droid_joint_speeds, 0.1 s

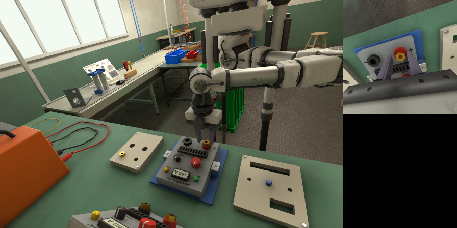R joints -62 92 86 130 86 92 113, 605 -18 73, 0 0 -100, 2 100 0, 35. Torso joints 639. Camera 1027 161 468, -70 -51 -50, -49 85 -17

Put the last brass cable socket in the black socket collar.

[0.56, 0.09, -0.01, -0.32, -0.07, -0.01, -0.67, 0.68, 0.000]
